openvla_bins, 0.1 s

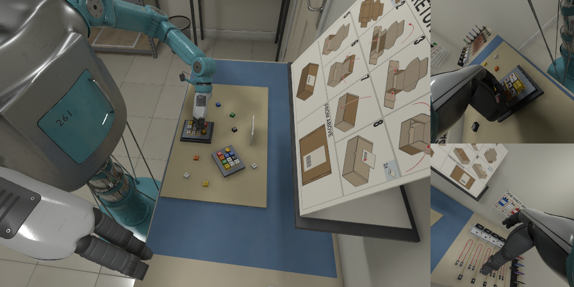R -134 107 281, 3 56 83, 95 25 -20, 96, tips 15 -12 123, 21 106 124, 4 106 125. L -56 -73 998, 3 56 83, 7 -82 56, 0, tips 18 -38 104, 19 -54 105, 7 -43 75. Base. Camera 818, -3 -56 -83

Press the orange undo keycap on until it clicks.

128 128 128 128 128 128 255 128 128 128 128 128 128 128 128 128 128 128 128 128 128 128 0 128 127 127 128 130 127 128 128 126 128 128 128
